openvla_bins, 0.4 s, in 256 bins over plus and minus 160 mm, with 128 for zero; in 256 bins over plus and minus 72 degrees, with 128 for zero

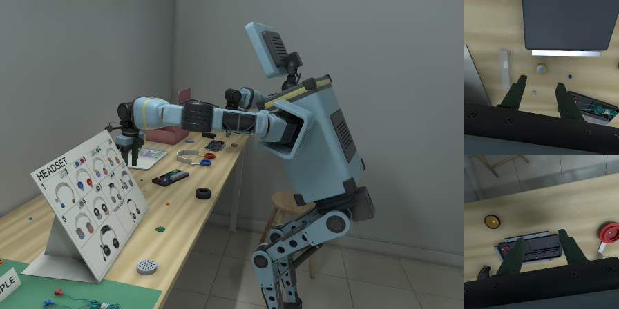R -19 -113 1970, -11 95 29, -12 28 -95, 56. L -393 40 1388, -10 95 30, 37 -24 90, 50. Base. Camera 586, 10 -95 -30

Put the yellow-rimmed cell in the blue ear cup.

152 111 191 128 128 128 130 128 128 128 128 128 128 115 128 128 128
